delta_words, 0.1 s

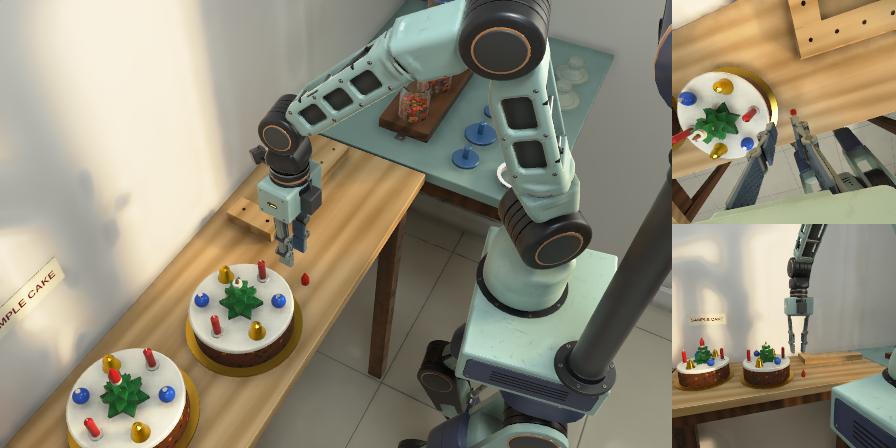R -69 899 725, -1 100 -1, 55 1 84, 27. Camera 1018, 1 75 66, 100 -1 0

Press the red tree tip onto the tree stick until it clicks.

R right 13 down 33 away 11 ccw 1 tipright 1
